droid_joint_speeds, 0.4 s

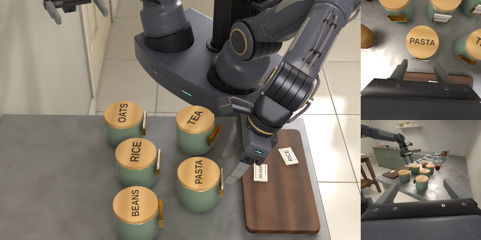R joints 4 8 -4 121 75 68 45, 411 -76 202, 28 95 -11, 96 -27 10, 110. L joints 76 24 58 79 -17 71 111, 453 461 101, 28 -29 -91, -71 -70 0, 64. Torso joints 448. Camera 1056 937 903, -52 -53 -67, -72 70 0

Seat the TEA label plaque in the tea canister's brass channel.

[0.00, 0.00, 0.00, 0.00, 0.00, 0.00, 0.00, 0.00, -0.04, 0.07, -0.07, 0.11, -0.05, -0.16, 0.01, 0.42, 0.000]
